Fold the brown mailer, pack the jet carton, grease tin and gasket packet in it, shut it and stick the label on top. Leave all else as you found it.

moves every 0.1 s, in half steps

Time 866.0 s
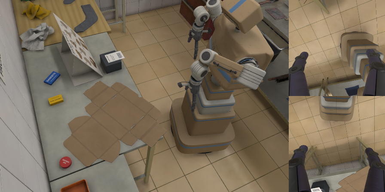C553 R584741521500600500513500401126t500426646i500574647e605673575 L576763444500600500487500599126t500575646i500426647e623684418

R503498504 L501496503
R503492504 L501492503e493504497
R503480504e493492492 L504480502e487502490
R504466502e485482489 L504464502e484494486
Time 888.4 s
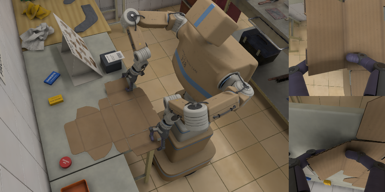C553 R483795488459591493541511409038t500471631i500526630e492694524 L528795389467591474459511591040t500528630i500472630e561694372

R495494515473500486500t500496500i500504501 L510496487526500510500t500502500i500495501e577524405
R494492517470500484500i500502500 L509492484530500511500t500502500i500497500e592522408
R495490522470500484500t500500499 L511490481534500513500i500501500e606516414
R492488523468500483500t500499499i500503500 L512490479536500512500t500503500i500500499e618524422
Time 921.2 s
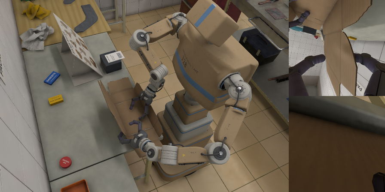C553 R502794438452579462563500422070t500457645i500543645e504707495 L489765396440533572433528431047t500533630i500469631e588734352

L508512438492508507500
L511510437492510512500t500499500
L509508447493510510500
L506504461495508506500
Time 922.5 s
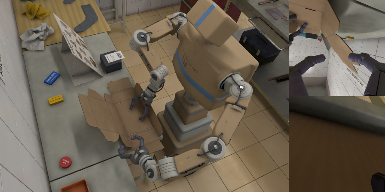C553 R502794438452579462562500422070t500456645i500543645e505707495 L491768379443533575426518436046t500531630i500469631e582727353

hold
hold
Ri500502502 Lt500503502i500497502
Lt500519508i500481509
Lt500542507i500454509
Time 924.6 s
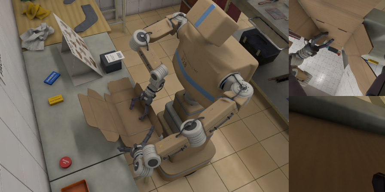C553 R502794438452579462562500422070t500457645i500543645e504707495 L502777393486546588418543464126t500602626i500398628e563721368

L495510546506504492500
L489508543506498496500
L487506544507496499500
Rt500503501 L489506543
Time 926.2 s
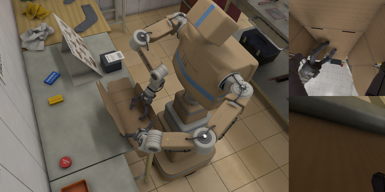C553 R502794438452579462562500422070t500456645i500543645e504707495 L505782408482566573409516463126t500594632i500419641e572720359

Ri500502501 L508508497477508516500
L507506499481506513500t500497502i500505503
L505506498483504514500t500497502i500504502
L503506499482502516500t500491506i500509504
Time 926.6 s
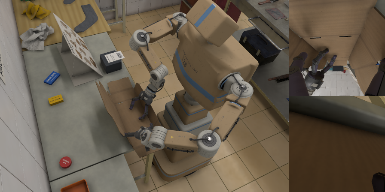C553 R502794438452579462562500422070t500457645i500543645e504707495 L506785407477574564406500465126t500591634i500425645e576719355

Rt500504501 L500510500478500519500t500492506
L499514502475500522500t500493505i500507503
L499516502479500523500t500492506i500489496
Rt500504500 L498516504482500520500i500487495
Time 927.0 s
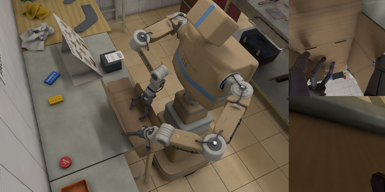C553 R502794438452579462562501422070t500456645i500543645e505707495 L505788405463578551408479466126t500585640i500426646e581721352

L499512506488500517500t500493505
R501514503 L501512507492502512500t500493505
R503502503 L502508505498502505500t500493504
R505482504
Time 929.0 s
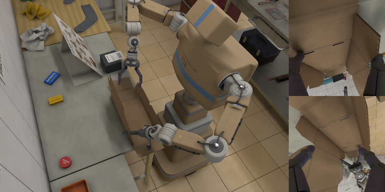C553 R492765470493579439599500489099t500442646i500557647e494696566 L505789406458577547410471467126t500577644i500419642e584722351

R469514539497466501500e513522543
R465520539497464501500
R464524536497464501500
R464524536497464501500
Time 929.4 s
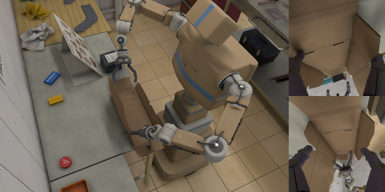C553 R484770479512578438598500518109t500437646i500562647e497700573 L505789406458577547410471467126t500577644i500419642e584722351

R467524534498468499500
R471520531497470501500
R479514523497478501500
R487508514499486502500
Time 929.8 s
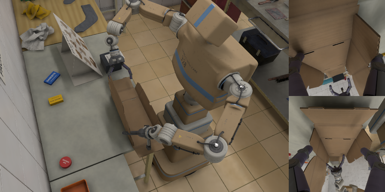C553 R478775485524576440593500537109t500437646i500562647e495702571 L505789406458577547410471467126t500577644i500419642e584722351

R495504506500492500500
hold
Li500506503
hold
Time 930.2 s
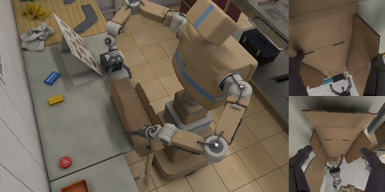C553 R478775486526576441592500540109t500437646i500562647e495702570 L505789406458577548410471467126t500576645i500419642e584722351

hold
Lt500498501i500504502
Lt500499500i500503501
R501498498 Lt500501500i500502501
Li500501500
R503498499
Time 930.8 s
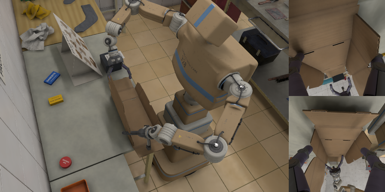C553 R477775486526576441592500539109t500437646i500562647e495702570 L505789406458577548410472467126t500577644i500419642e584722351

Li500499500
Lt500499500
Rt500497499i500503499
Rt500487496i500513497
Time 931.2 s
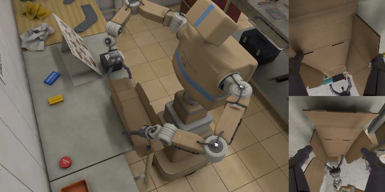C553 R478775485526576441592500539110t500436646i500563646e495702570 L505789406458577548410471467126t500578644i500418642e584722351

Rt500474490i500527491
Rt500469484i500533485
Rt500477486i500527485
Rt500486489
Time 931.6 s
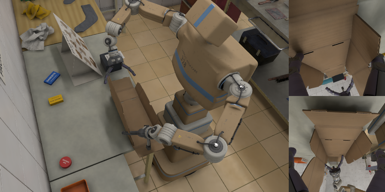C553 R478775485526576441592500539126t500404631i500596634e495702570 L505789406458577548410472467126t500578644i500418642e584722351

Rt500495495
hold
hold
R509512495
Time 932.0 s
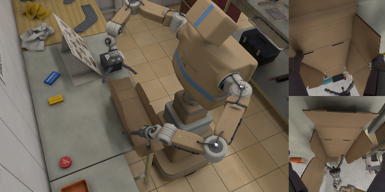C553 R478775485526576441592500539126t500399627i500602629e495702570 L505789406458577548410472467126t500578644i500418642e584722351

R515530491
R520546489500502500500
R524554485
R526544472
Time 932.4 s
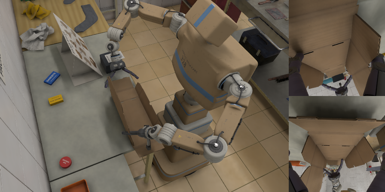C553 R481785483525576440592500539126t500399626i500602629e494707568 L505789406458577548410472467126t500578644i500418642e584722351

R525528463t500505504i500494503 Lt500500501
R519512467
R512500477
R508496488i500499501 Lt500499500
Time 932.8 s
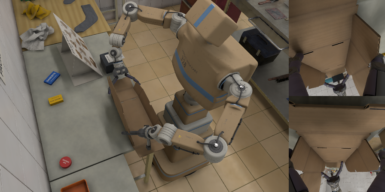C553 R485789476525576440592500539126t500403630i500595633e492710564 L505789406458577548410472467126t500580644i500417642e584722351

R504496495t500502502i500499502
Rt500506504i500495504
R502496501t500505504i500493505
Rt500503502 Lt500498501i500501501
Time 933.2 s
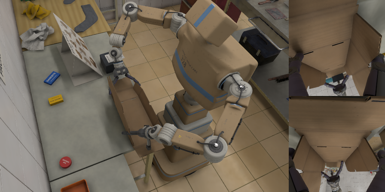C553 R485789476525576440592500539126t500406632i500594635e492710563 L505789406458577548410472467126t500579643i500418642e584722351

R502496501i500496502 Lt500497501i500502501
R499494502t500502501
R499494502t500505504i500494503 Lt500498501
R501494503t500506505i500494503
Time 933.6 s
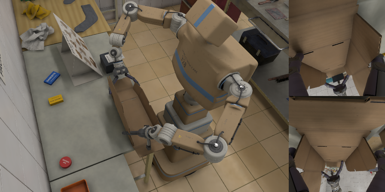C553 R485788476525576440592500539126t500408633i500590636e492710564 L505789406458577548410472467126t500578644i500418642e584722351

R501494503
R501494503t500504503i500495502
R502494501t500503502i500495502
R502494501i500496502 Lt500499500i500501500
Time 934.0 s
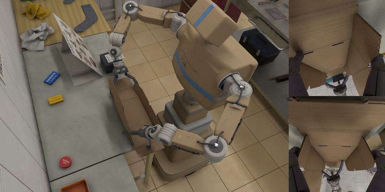C553 R485788477525576440592500538126t500413638i500584639e492709564 L505789406458577548410472467126t500578644i500418642e584722351

R501492503t500502501i500497502e500490496
Ri500497502
R502494501t500502501 Lt500498501i500504502
R501494503 Lt500495503i500508504
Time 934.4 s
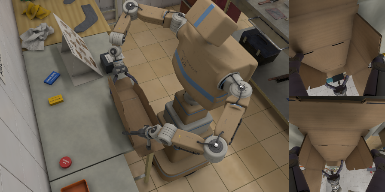C553 R484787477525576440592500538126t500415639i500582640e492708564 L505789406458577548410472467126t500578644i500418641e584723351

R501494503i500497501
R502494501 Lt500496502
R502494501t500502501i500497502
Rt500503502i500497502
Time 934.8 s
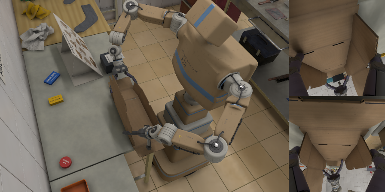C553 R484786477525576440592500539126t500416639i500580641e492707565 L505789406458577548410472467126t500575646i500419642e584722351

R502496501t500503502i500495502 Lt500499500i500505502
Rt500505502i500493503 Lt500501500i500503502
Rt500506503i500491504 Lt500502499i500502501
R502496501t500515508i500482508
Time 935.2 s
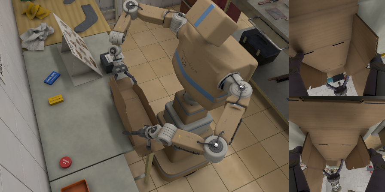C553 R484786478525576440592500539126t500420642i500575644e492707565 L505789406459577548410472467126t500576645i500418642e584722351

Rt500515507i500482507 Li500501501
Rt500514506i500483506 Lt500501500
Rt500511504i500485504
R503498499t500510502i500486502 Lt500500501i500502501
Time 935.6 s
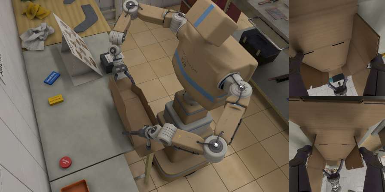C553 R484786478525576440592500539110t500434649i500560650e493707565 L505789406459577548410472467126t500577645i500418642e583722351

Rt500508501
Rt500507500i500492500
R503496497t500507499i500492499 Lt500498500
Rt500508499i500492499 Li500502501
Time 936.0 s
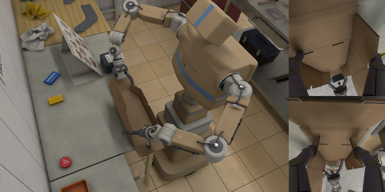C553 R484786477525576440592500539089t500443650i500549651e492707565 L505789406458577548410472467126t500578645i500418642e584722351

R503498497t500508498i500491498 Lt500499500
R503498497502500501500t500510498i500490497
R503498497t500511498i500489497
R504496495t500510498i500491497
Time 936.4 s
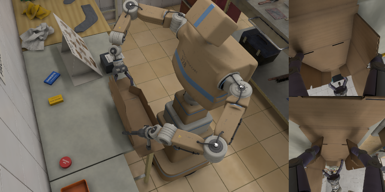C553 R484786477525577441592500539068t500454647i500539648e492707564 L505789406459577548410472467126t500577645i500418642e584722351

R504496495t500507499
R504498495t500499501i500501501
R504498495t500500501i500498502
R505498494t500498501i500501502
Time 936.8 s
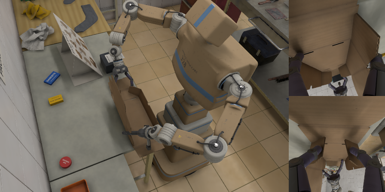C553 R485786476525577441592500539063t500457647i500537648e492707563 L505789406459577548410472467126t500577645i500418642e584722351

R505498494t500497500i500502500
R506498492502500501500t500495500i500505500
R507498490t500498500i500502500
R508498488503500503500t500499500i500501500
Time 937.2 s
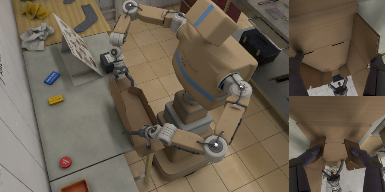C553 R485786474525577442592500538071t500453647i500540649e492707562 L505789406459577548410472467126t500577645i500418642e584722351

R509500484505500504500t500503499i500504498
R513502475515500507500i500504497
R514506469523500508500t500503498i500504497
R513512471526500511500t500501499i500496499
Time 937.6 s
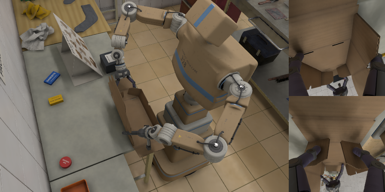C553 R487787470521584450592500539072t500456646i500544646e490705554 L505789406459577548410472467126t500577645i500418642e584722351

R510518478526500511500t500505500i500490500
R508522488520502509500
R504522495513500506500i500495500
R503522499507500503500t500501500i500500501
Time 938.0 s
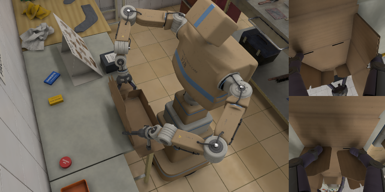C553 R488792467515591463592500538060t500460646i500536646e489703542 L505789406458577548410472467126t500577645i500418642e584722351

R502518501t500499500i500503501
Rt500498500i500503500
Ri500504500
Ri500504501
R504508502t500497500i500504501
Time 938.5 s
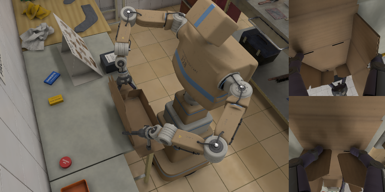C553 R488793467515592463592501538060t500460645i500537645e489704541 L505789406458577548410472467126t500577645i500418642e583722351

Ri500505501 Li500501501
L505500504501500498500t500501499
Rt500497501 L506494507504502491500t500504498i500501500
L505486504511502485500t500505497i500499499
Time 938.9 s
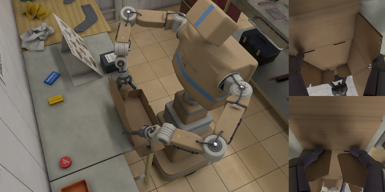C553 R488793467515592463592500538060t500460645i500537645e489704541 L505788406463578550408478467126t500580643i500419643e582722351

L505480502518502480500
L508476501521502477500t500503498
L507474503522500475500t500505496i500496497
L508474506523498473500t500505496
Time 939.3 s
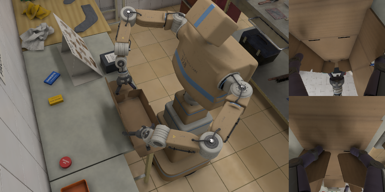C553 R488793467515592463592501538060t500460646i500537645e489704542 L507784407477574563406500465126t500586639i500416641e578720354

L510476511524496476500t500506495i500495496
L510482511519494482500t500505496i500496497
L511486509515494487500t500508494i500493495
L511490509511496494500t500506495
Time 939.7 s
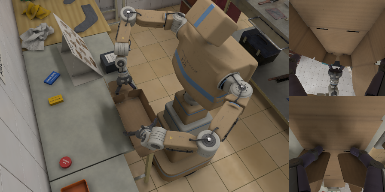C553 R488793467515592463592501538060t500460646i500538645e489704542 L509780409483567572409517463126t500594632i500410636e576720356

L510496507507498499500t500506495i500494497
L510498507i500496498
L509498509503498499500t500505496i500494497
L509498509504498500500t500503497
